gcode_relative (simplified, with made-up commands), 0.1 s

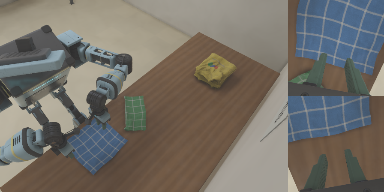R 539 -138 916, 6 6 -100, 100 5 6, 32. L 525 72 914, 5 -6 -100, -100 -6 -5, 33. Base. Camera 1048 -199 1903, -40 46 -79, 72 69 4

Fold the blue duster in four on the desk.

T1 G91 G1 X-4.3 Y9.9 Z-17.0 A-0.2 B0.6 C-0.5 S31.7
T2 G91 G1 X-2.0 Y10.0 Z-16.6 A-0.3 B0.8 C-0.5 S30.2
